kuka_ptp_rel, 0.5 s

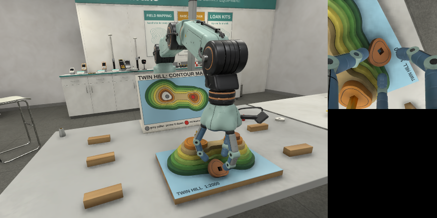R joints 6 73 34 0 68 55, 702 -73 877, 1 0 -100, 48 -88 1, 49, tips 0 -33 147, 28 16 147, -28 16 147. Torso joints 322. Base. Camera 1024 -304 1128, -92 25 -28, 28 96 -5

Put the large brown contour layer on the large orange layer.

PTP_REL {A1 -0.03, A2 0.76, A3 -0.14, A4 -0.01, A5 -0.62, A6 0.03}
GRIP(48.7)
